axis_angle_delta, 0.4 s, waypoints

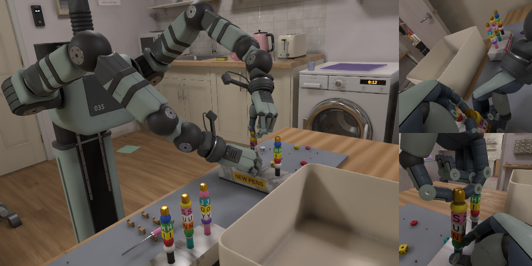R 604 106 66, -5 74 -67, 100 8 1, 2, tips 13 28 104, 14 48 106, 6 37 57, -8 35 50. L 606 106 142, -15 -21 -97, -83 56 1, 3, tips 14 -27 90, 15 -47 91, 6 -37 56, -8 -34 51. Base. Camera 1003 -509 410, -65 69 -32, 74 67 -8

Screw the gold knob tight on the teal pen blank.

right position: 0.0 -0.1 0.0; rotation: 0.94 0.22 0.25 0.1; gripper: 0.0; thumb: 0.0 0.5 -0.2; index: 0.1 -0.5 -0.1; middle: 0.0 0.0 -0.1; ring: 0.0 0.0 0.0
left position: 0.0 -0.1 0.0; rotation: -0.02 -0.01 -1.00 24.6; gripper: 0.0; thumb: 0.0 -0.1 0.0; index: 0.0 0.2 0.0; middle: 0.0 0.0 -0.1; ring: 0.0 0.0 0.0
base: 0.0 0.0 0.0
